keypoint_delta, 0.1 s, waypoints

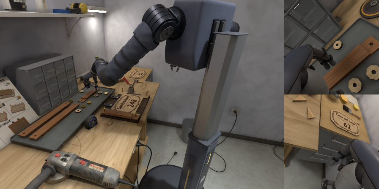R 309 423 1370, 0 100 0, -79 0 61, 18, tips 15 24 125, 15 69 126, 6 44 74, -9 40 66, -21 39 60. L -350 483 1061, 1 100 -1, 92 -1 -40, 52, tips 15 -13 124, 24 -80 125, 6 -80 126, -10 -40 66, -21 -39 60. Base. Camera 586, 2 45 90, 100 -4 0

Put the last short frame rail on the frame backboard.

R500500500504500496497500502t500500500i500499500m500500500l501500498 L471513526507501511491500492t500500500i500500500m500500500r500500500l499500499 B500500500
